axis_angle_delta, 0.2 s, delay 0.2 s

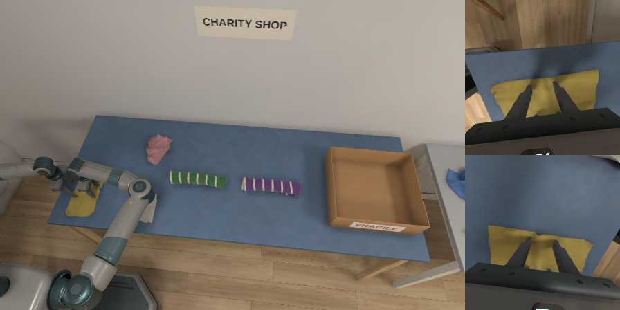R 582 23 843, -1 12 -99, -100 -6 0, 56. L 575 124 842, 1 -11 -99, 100 6 0, 56. Base. Camera 3 -807 2245, 53 7 -85, 10 -99 -2

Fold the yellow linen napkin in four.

right position: 0.0 0.0 -0.6; rotation: -0.76 0.48 0.44 0.2
left position: 0.0 0.0 -0.6; rotation: -0.14 -0.94 0.32 0.1
